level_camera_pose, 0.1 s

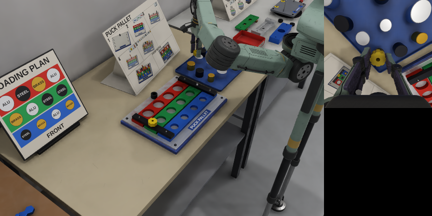R 173 889 1412, 0 100 1, 27 1 -96, 30. Base. Camera 985, 1 66 75, 100 -1 0
R543722603500600501527501404030 B500500500

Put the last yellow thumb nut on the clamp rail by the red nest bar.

R544722595500600500545500411021
